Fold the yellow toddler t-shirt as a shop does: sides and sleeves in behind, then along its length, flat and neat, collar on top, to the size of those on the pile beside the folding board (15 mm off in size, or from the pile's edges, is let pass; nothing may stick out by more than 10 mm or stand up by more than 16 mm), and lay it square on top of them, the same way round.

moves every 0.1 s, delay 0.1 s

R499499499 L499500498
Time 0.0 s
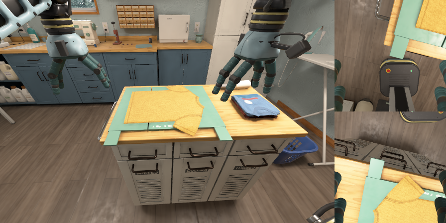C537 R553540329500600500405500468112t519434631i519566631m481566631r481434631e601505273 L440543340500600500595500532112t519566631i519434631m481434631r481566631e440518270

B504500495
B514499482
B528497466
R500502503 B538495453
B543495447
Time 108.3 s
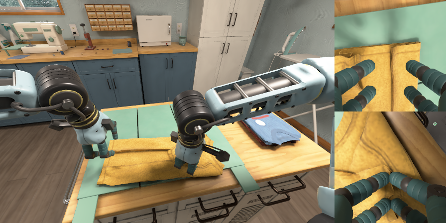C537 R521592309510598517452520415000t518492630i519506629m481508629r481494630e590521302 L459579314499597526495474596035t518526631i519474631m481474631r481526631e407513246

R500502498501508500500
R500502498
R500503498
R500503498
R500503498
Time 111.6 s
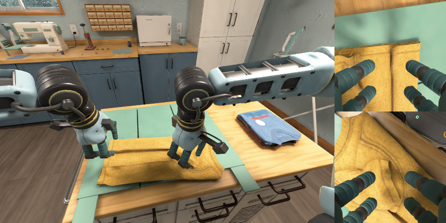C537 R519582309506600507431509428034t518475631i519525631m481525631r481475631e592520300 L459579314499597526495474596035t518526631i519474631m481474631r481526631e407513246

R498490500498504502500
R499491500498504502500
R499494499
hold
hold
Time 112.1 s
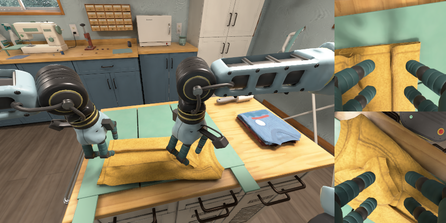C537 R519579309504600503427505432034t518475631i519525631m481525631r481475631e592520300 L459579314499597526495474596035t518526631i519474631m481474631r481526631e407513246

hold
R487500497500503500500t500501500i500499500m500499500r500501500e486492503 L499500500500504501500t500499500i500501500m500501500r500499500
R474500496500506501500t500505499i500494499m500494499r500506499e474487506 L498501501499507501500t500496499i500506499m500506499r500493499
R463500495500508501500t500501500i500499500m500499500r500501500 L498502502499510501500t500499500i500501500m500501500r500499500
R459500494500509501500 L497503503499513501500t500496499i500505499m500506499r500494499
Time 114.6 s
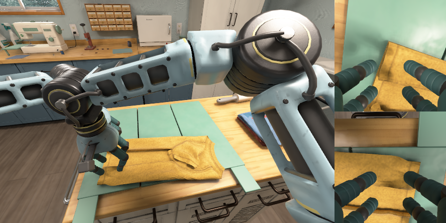C537 R465583300503600500402503479031t518476631i519524631m481524631r481476631e539513300 L454586324510599506591488540030t518523631i519476631m481476631r481523631e405527257

R483508497501505498500e475501488 L499503504498517502500
R484509497501505498500e476500486 L499502504499515502500
R486509497501505498500e477501486 L499502504499514501500
R487509497501504498500e479502487 L499502503499512501500
Re484502491 L500501502499508501500
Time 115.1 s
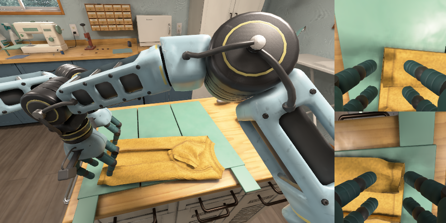C537 R458586299507600501401507485031t518476631i519524631m481524631r481476631e530514295 L453587326509600502598491519030t518523631i519476631m481476631r481523631e407529260

hold
R499501499500501500500
hold
hold
hold
hold
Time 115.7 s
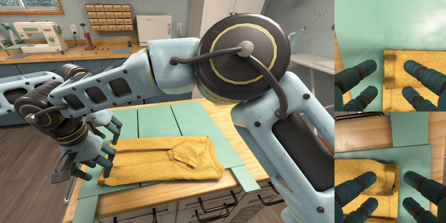C537 R456587299508600501401508487031t518476631i519524631m481524631r481476631e526514293 L453587327508600501599492513030t518523631i519476631m481476631r481523631e408530261

hold
R502499499
L502499499
hold
R502500499
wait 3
R501501500 L501502500
R501504500500500499500 L501504500
R501507500 L501507500
R501509499500500498500 L502509499500500499500
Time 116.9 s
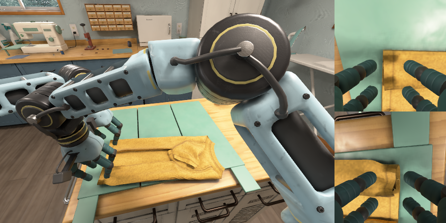C537 R457588299509600501401509487031t518476631i519524631m481524631r481476631e526514293 L453588327508600501599492514030t518523631i519476631m481476631r481523631e408530261

R502510499 L502510499
R502510499501500498500 L502511499
R502510500 L502511499501500499500
R501510499 L502511499
R501509499500500499500 L501509499
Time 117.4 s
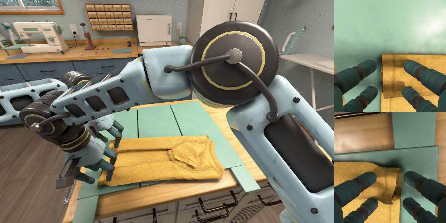C537 R457592299511599501401511487031t518476631i519524631m481524631r481476631e524516293 L453592327510600501599490514030t518523631i519476631m481476631r481523631e407532262

R501508499t500501500i500499500m500499500r500501500 L501507500r500499500
R502505499500500499500t500505499i500494499m500494499r500506499 L502505500500500499500t500497499i500505499m500505499r500494499
R503502500500500499500i500493498m500493498r500507498 L503502500i500506499m500506499
R503500500500500498500t500505499r500507499 L503501500500500499500t500496500i500506499m500506499r500494499
R503500500t500504499i500495499m500495499r500505499 L503500500500500499500t500497500i500504499m500505499r500496499
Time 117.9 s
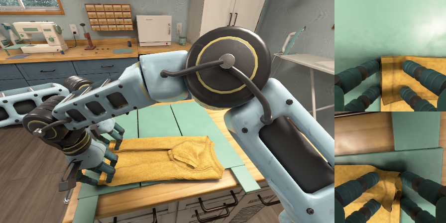C537 R457595299513599501402513487022t518480630i519519630m481519630r481481630e523517293 L454595327511599501598489513024t518521630i519480630m481480630r481519630e407533262

R503500500500500498500 L503500499500500498500t500497500i500503499r500496499
R503500500501500498500t500502500i500497500m500497500r500503500 L503499499t500497499i500503499m500504499r500496499
R503499499501500498500t500502500i500497500m500497500 L503500499501500498500t500497500i500503500
R504499499501500498500r500503500 L503500500501500498500i500503500
R504499499500500498500t500502500i500498500m500497500 L503500500t500498500m500502500r500498500
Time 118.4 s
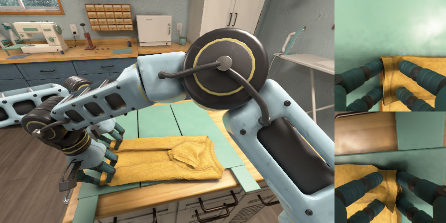C537 R458595299515599502402516487014t518484630i519514629m481514629r481486630e523517293 L455595327513599502598487513016t518517630i519484629m481485629r481515629e407533262

R504500500500500497500t500502500i500498500r500503500 L503500500500500498500t500498500i500503500m500502500r500497500
R503500500500500497500t500502500i500498500m500498500 L504500499500500497500m500502500
R503500500500500497500t500502500i500498500m500498500 Lt500498500m500502500r500497500
Rt500502500i500497500m500497500r500502500 L503500499500500498500t500498500i500502500m500503500
Rt500502500 Li500502500
